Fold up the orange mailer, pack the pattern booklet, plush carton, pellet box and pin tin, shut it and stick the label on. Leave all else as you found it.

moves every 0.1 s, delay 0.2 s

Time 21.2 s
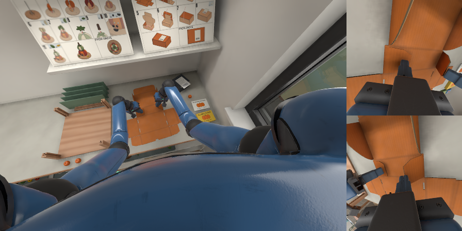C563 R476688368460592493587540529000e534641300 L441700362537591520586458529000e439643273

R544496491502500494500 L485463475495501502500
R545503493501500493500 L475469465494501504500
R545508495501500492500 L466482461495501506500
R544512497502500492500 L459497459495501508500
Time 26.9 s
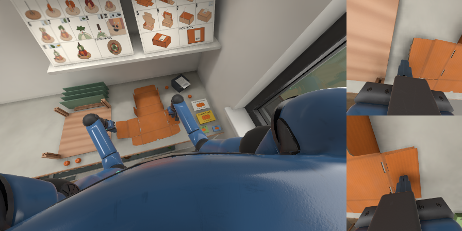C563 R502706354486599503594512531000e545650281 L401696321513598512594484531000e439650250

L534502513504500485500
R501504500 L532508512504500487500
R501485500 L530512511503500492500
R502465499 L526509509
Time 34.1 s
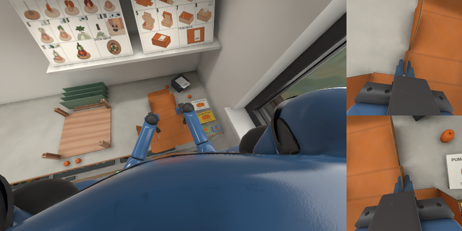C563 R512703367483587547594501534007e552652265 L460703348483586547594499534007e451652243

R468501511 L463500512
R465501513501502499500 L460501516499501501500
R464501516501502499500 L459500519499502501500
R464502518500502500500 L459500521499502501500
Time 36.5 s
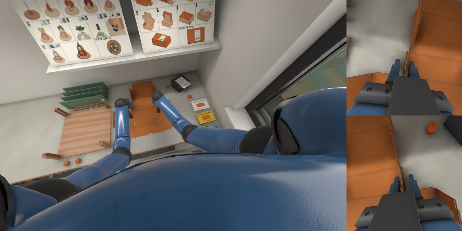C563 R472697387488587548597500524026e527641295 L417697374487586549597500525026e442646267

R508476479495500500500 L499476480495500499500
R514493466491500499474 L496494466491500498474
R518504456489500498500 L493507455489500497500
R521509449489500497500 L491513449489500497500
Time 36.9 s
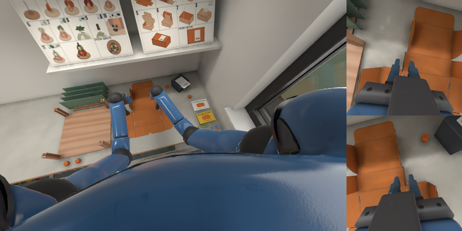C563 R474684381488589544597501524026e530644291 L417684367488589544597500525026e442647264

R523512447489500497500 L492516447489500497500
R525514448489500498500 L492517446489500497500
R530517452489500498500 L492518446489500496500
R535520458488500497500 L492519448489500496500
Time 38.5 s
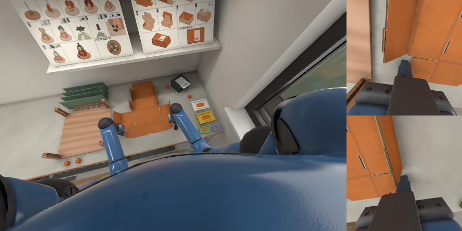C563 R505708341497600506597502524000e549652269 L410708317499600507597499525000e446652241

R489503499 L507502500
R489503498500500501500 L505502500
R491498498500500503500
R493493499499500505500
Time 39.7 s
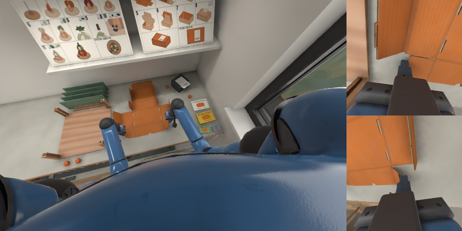C563 R492694337470596499593529524000e549651270 L412708316499600507597499526000e447652240

R473511493498500509500
R475512493499500504500
R476515494
R477518495
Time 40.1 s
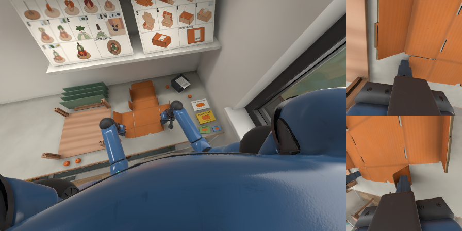C563 R480699334458591496588542522000e548651270 L412708316499600507597499526000e447652240

R483518496
R490517497
R496511499 L503502501
R497509499 L506501502
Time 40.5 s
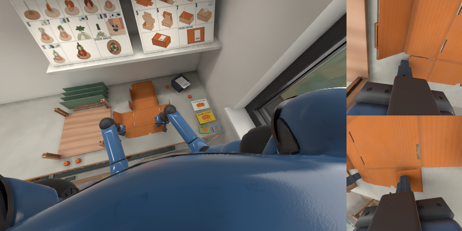C563 R473705332458591496588542523000e546651271 L412708316499600507597499526000e447652240

L506497502500500497500
L506491502501500494500
L508485502501501493500
L510480503502501491500
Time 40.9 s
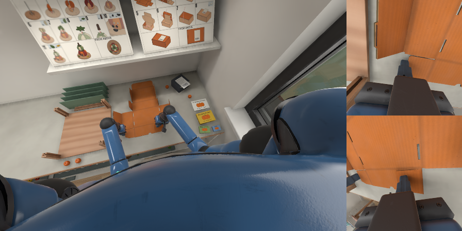C563 R473705333458591496588542523000e546651272 L412707317500600508597498526000e447652241

L514478504502500488500
L519479506503500487500
L525485507503500486500
L527493508503499485500
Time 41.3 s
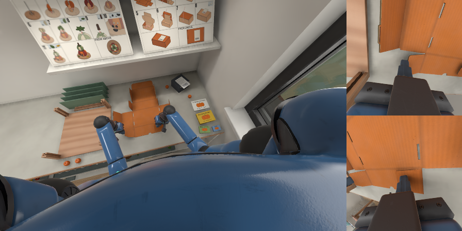C563 R473705333458591496588542523000e546651272 L416697318513599511596485525000e445652242

L528501509504499485500
L527508509504500486500
L525511508502500490500
L523512507
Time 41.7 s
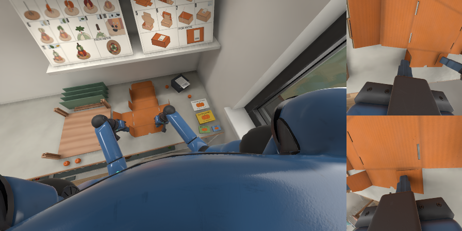C563 R472705333457590496588542523000e545651272 L428695321533593516590464524000e445652241

L524515507
R497505499 L523517507
R497486499 L516518506
R498467499 L508517503
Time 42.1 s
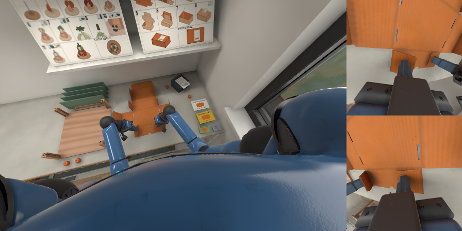C563 R472705333457590496588542523000e545651272 L439701324538591517588458524000e447652240

R499471500 L503510501
L502502499
L502482500
L500462500501502501540
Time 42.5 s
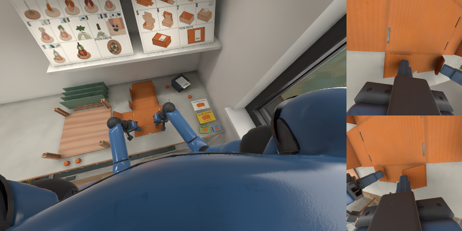C563 R472695332457590496588542523000e546651272 L443705325539590518588458524000e448652240

L496459500506513507540
L492468498510524514540
L489478496511529517540
R499498500501497500540 L488486496509531516540
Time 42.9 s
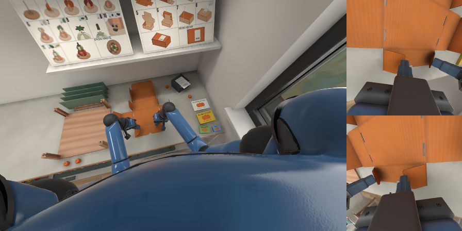C563 R472696332457590496588542522000e546651271 L442690324532593518594467503020e448652239

R492494505506486498540 L488492496506532515540
R483491511511474497540 L487496496504532515537
R477494516513468496540 L487499497503533515500
R473499517513467496540 L487502496500534514500
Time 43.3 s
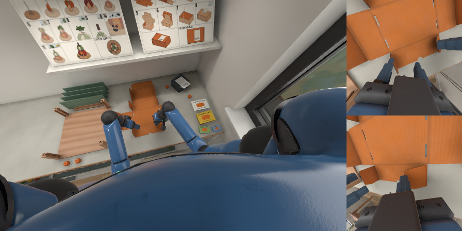C563 R468693334460592495582538544000e542650276 L436685322517597517589492455078e448652239

R473502518513467496540 L488503495498534512500
R473503518512467496540 L489503495497534511500
R473504517511467497540 L491506494495535510500
R473505517510466497529 L492509495493532508500
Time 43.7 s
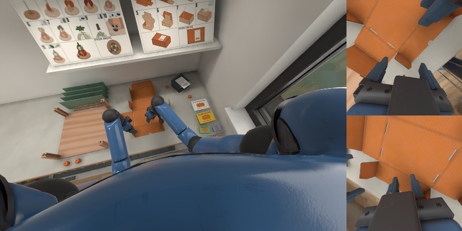C563 R458694341468594495555523581048e530645287 L432686320507599510560504420086e448652241

R473507518510466497500 L495506497495519504500
R474509518509467497500
R479514514508469497500 L500500500500501500500
R484516510507472497500
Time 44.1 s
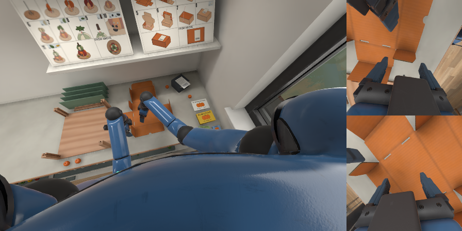C563 R444697350476597494501506600084e516635297 L429689318500600501526501403086e447652243

R492511505504484498500
R498503501501495500500
R501500500
hold
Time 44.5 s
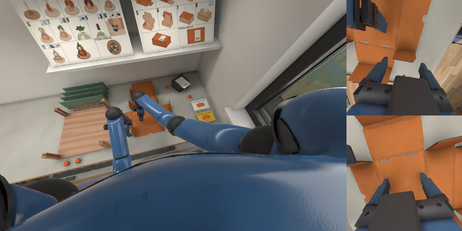C563 R440702352480598494474501597084e509629302 L429689319500600501526501403086e447652243

hold
hold
hold
R501501499
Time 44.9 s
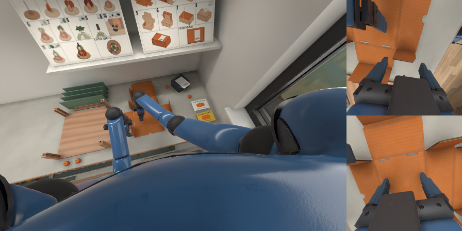C563 R440702353480598494475500597084e509629302 L429689319500600501526501403086e447652243

hold
hold
hold
R500509500 L502516500
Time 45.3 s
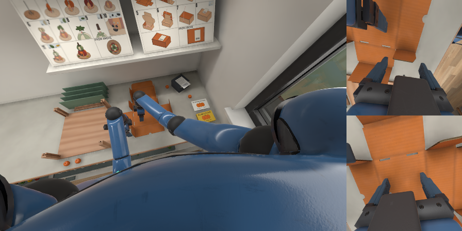C563 R440702352480598494475500597084e509629302 L429689319500600501526501403086e447652243

R500519500 L504531500
R500518500 L503532500
R500512500 L501525501
L498514505
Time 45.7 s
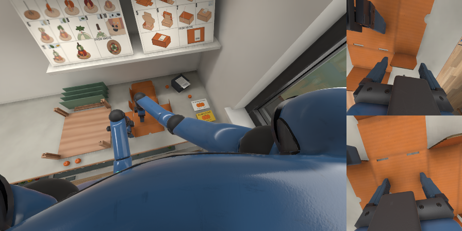C563 R440706353480598495475500597083e508627304 L430699319500600501526501403086e447652242

R501513499 L496503510
L496496511500499500500
L497491509
L497487510
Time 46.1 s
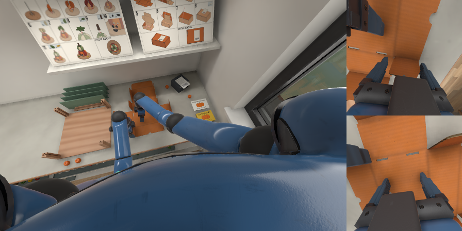C563 R439707354480598495475500597083e507627305 L429702322500600501526502404087e447652244

L496485513
L495485516
L495484520
L494486523502500496500
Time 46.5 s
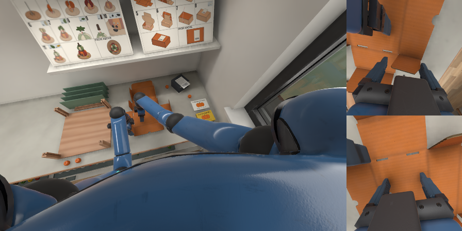C563 R439706354480598495475500597083e506626306 L428694326500600501526501404088e445651249

L493488525504500491500
L493492526505500489500
L493495526505500489500
L493499526504500489500
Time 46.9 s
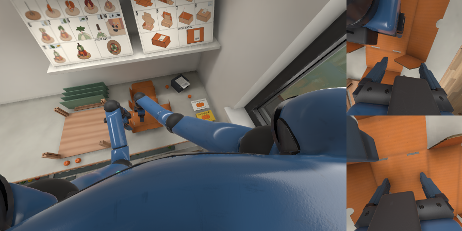C563 R439707354480598495475500597083e507626306 L426688335513599504526501404087e442649258

R501510498500499500460 L493502526504500490500
R501498499500499500460 L494506525504500492500
R502483498499499500460 L495508521503500493500
R502466496500500498500 L497508512
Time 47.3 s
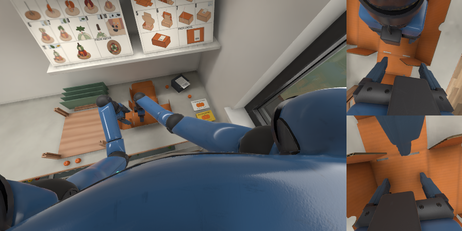C563 R440706353480598495474500597084e508628304 L424688343526596508526500403086e437646266

R505458490500500495460
R510456478501500491466
R515461467501500489500
R517480463503500489500 L500504499
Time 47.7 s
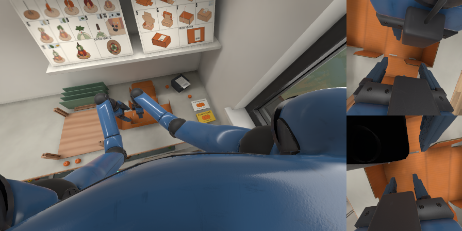C563 R443689348487599496474501597043e511632298 L423688346529595508526500403086e436645268

R516503464503500490500
R510523478502500494500
R503532493500499498474
R500523499
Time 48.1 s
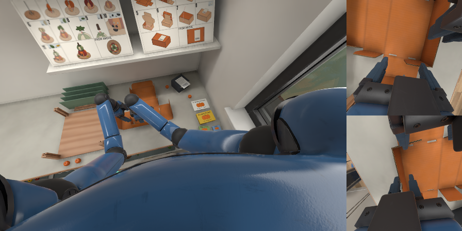C563 R449691334500600500474500597019e514639289 L423688346529595509526501404086e436645268

R500510501500500500500 L500505500501499500500
R500505500
hold
hold
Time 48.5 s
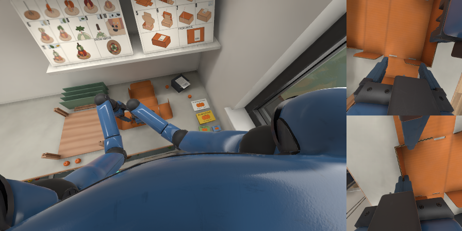C563 R449694334499600501473499596003e515639288 L423689346529595510527501404085e436645267

R500510498 L496493513500500505500
R500513498 L490485528500500509500
R501514498 L485488543499499512500
L481498551496499514500
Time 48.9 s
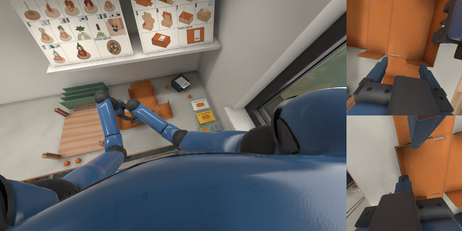C563 R448694335499600502473498596003e514639289 L420685355520597509527504404086e434643274

L482508547493499514500
L485515537492499512500
L490523523494499508500
L495531509
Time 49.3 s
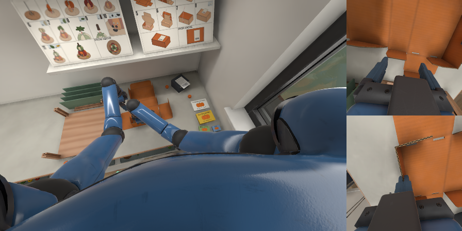C563 R448694335499600502473498596003e514639289 L414688371503600500528499404086e433629294

L498533501500500501500
L499530500
L500520498
L501507495
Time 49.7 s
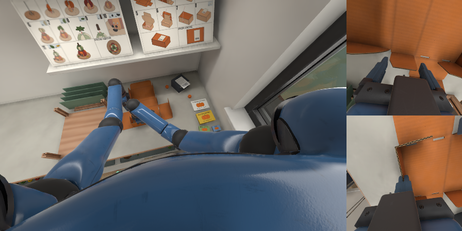C563 R448694335499600502473498596003e514639289 L413702373500600498528498404086e432624299

L501498493
L501494491
L502491489
L503489488
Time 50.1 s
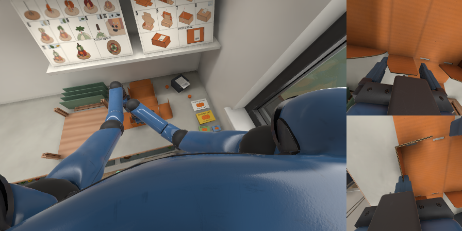C563 R448694335499600501473498596003e514639289 L414699370500600500529500404088e433628295

L504488485498500498500
L504487482499501496500
L505488480500501491500
L506490479501500487500
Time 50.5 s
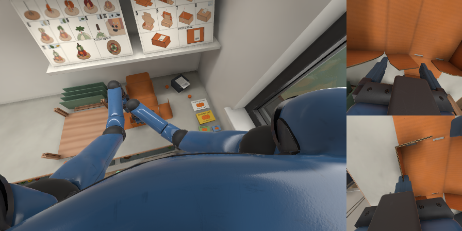C563 R448694335499600502473498596003e514639289 L415692365503600502528501404087e434634288

L506493478502500484500
L506499476501501483500
L506501476501501484500
L507503477502501484489
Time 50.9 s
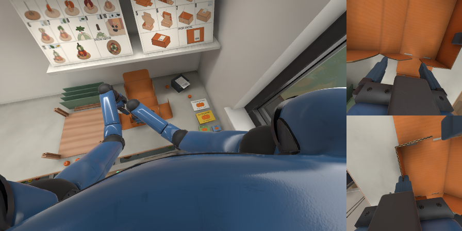C563 R448694335499600502473498596003e514639289 L418688357525596508528501404087e432639279

L507505480502500486500
L505507484501500490482
L503508488501500495500
L502508491501499498500
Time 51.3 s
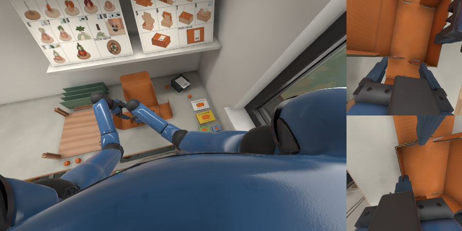C563 R448694335499600502473498596003e514639289 L421688350540591513528501404086e431643271

L501510495
R501514497 L500514497
L500515498
hold
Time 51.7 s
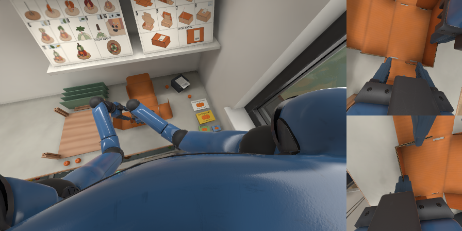C563 R448694335499600502473498596003e514639289 L421689348542590515529502404067e432644269

hold
hold
hold
L501503497
L500493499501501503519
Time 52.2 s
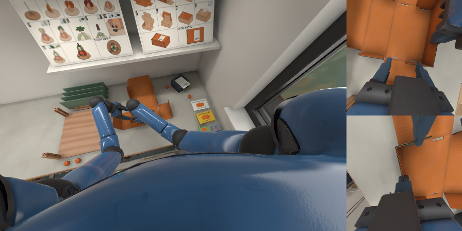C563 R448694336499600502473498596003e514639289 L421690348543589514530501404067e431644269

L494486511502500509500
L487484525503499516500
L482489537504498521500
L478493544504497523500
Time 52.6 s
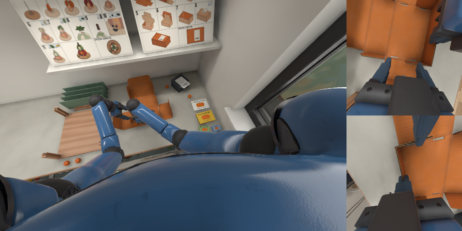C563 R448694335499600502473498596003e514639289 L419684352530594516529506405069e433643271

L478498542504498523500
L481505535502498520500
L488521521493499510500
L495534507485500500500
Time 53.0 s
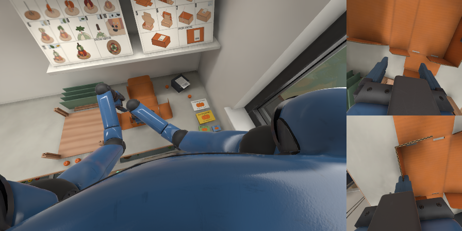C563 R448694335499600502473498596003e514639289 L411683367501598521528520406086e434638281

L501533502485500497500
L504524502488500497500
L502512502
L500504501498500499500
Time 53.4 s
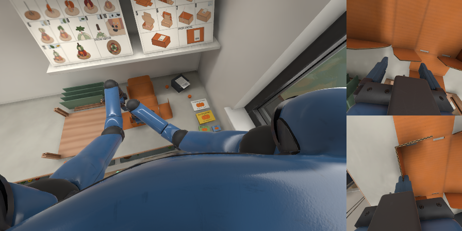C563 R448694335499600502473498596003e514639289 L411696370499600500528500404086e432628294

hold
hold
hold
hold
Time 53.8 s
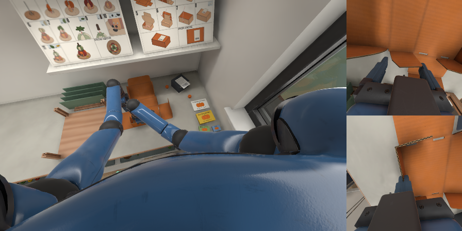C563 R448694335499600502473498596003e514639289 L411696371500600498528498404086e432627296

L498503502
L497503502
L497503502
L498502502
hold
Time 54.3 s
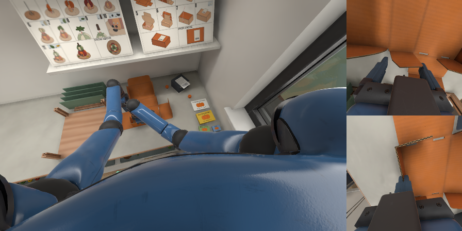C563 R448694335499600502473498596003e514639289 L411697371500600498528498404086e432627296

hold
L504502503
L509502505
L508502500
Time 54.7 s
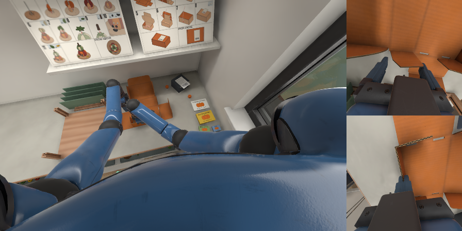C563 R448694335499600502473498596003e514639289 L412697371500600498528498404086e432627296

L505503493
L502502492
L501499493500500499500
L503495489500500498500
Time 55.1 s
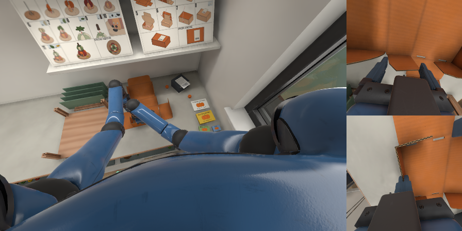C563 R448694335499600502473498596003e514639289 L414696370500600499528499404087e434630294

L504491485500500495500
L505491482500500490500
L505492481502500486500
L505495479502500484500
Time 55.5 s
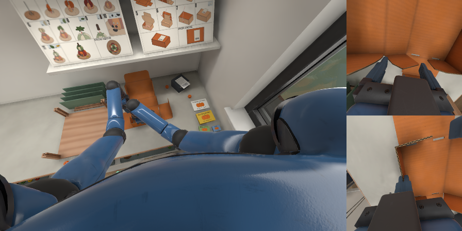C563 R448694335499600502473498596003e514639289 L416691364507600502528500404087e434635287

L506497479502500484500
L506500479503500484500
L506502479503501485489
L505505482502500488500
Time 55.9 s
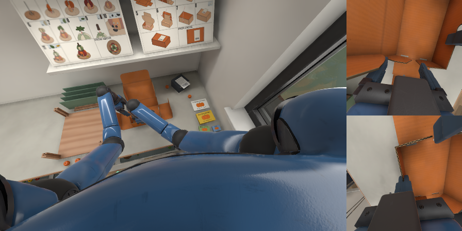C563 R448694335499600502473498596003e514639289 L420688354532594510528500404087e432640277

L504507486502500492482
L503508490502500496500
L501510494501499498500
L500514496
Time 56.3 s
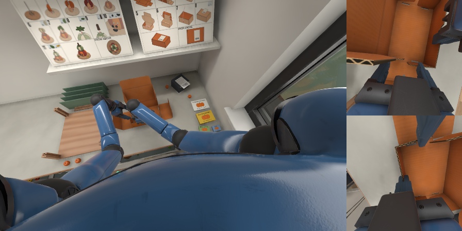C563 R448694335499600502473498596003e514639289 L422689349541590514529502404068e432644270

L501517496
L501517496
hold
hold
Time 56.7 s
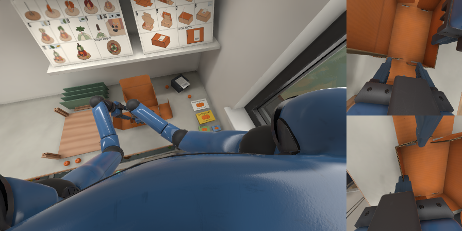C563 R448694336499600502473498596003e514639289 L421689349543589515529502404067e431644270

L500517496497500507500
R501513497498501499510 L500516496496500512500
R501510497 L501516496495501513500
R501506497 L501516497495501512500
R501505497 L501516497497500508500
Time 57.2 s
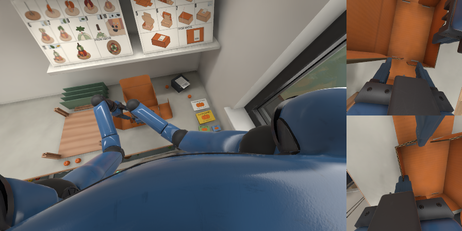C563 R448694336499600502473497596003e514639289 L421689349533594513529503404067e434644270

R501502498
R499481500
R501464502499502500487
R512468509499511500500
